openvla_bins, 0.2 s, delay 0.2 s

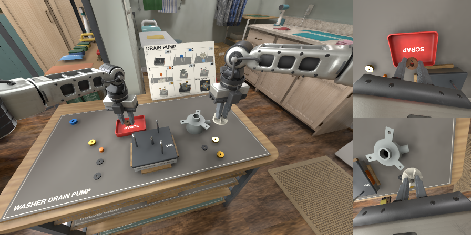R 167 -12 502, 0 74 67, 97 -17 19, 17. L -209 16 578, 0 74 67, 100 3 -3, 29. Base. Camera 469, 0 -74 -67

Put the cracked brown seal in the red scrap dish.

128 128 128 128 128 128 28 128 132 130 128 128 128 53 128 128 128
